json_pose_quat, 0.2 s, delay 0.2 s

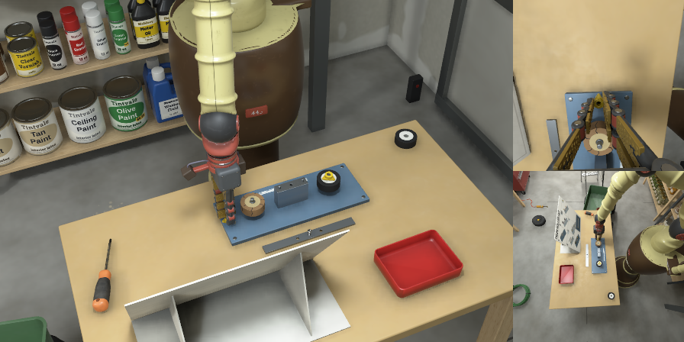R 486 -153 36, 1 0 -100, -99 -10 -1, 17. Base. Camera 1492 -328 1166, -70 17 -70, 28 96 -4
{"arm": {"position": [0.486, -0.153, 0.036], "rotation": [0.001, -0.742, 0.671, -0.005], "gripper": 0.017}, "base": [0.000, 0.000, 0.000]}

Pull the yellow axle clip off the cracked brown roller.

{"arm": {"position": [0.486, -0.152, 0.036], "rotation": [0.001, -0.742, 0.671, -0.004], "gripper": 0.034}}
